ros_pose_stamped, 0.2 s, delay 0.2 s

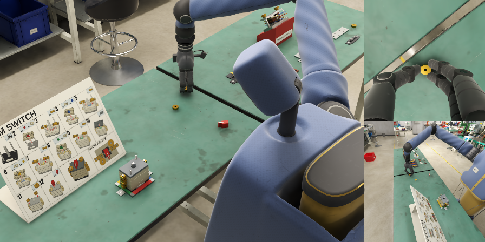R 811 -392 22, 0 0 -100, -80 60 0, 13, tips 0 -19 176, 15 17 178, -15 16 178. Base. Camera -477 835 1236, 57 -54 -62, -69 -73 0
pose: {position: {x: 0.8113, y: -0.3925, z: 0.0224}, orientation: {x: -0.450, y: 0.893, z: 0.001, w: 0.000}}
gripper: {position: 0.0132}
thumb: {thumb_x: 0.0000, thumb_y: -0.0190, thumb_z: 0.1761}
index: {index_x: 0.0152, index_y: 0.0172, index_z: 0.1782}
middle: {middle_x: -0.0152, middle_y: 0.0161, middle_z: 0.1778}
base: {forward: 0.0000, left: 0.0000, turn_left: 0.000}

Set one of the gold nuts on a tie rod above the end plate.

pose: {position: {x: 0.8110, y: -0.3921, z: 0.0320}, orientation: {x: -0.450, y: 0.893, z: 0.001, w: 0.001}}
gripper: {position: 0.0000}
thumb: {thumb_x: 0.0000, thumb_y: -0.0122, thumb_z: 0.1738}
index: {index_x: 0.0152, index_y: 0.0117, index_z: 0.1762}
middle: {middle_x: -0.0152, middle_y: 0.0129, middle_z: 0.1761}
